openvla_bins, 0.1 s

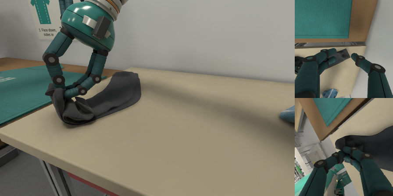R -147 -18 259, -43 90 4, 64 27 72, 0, tips 0 -7 147, 12 6 147, -12 6 146. L -185 -211 445, 21 82 53, 37 -57 73, 36, tips 0 27 146, 12 -26 146, -12 -26 146. Base. Head 22 26. Camera 952, 0 -90 -43

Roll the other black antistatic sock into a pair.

134 128 134 119 122 136 0 128 128 128 128 128 128 128 128 128 128 128 128 128 128 128 74 128 128 128 128 128 128 128 128 128 128 128 128 128 128
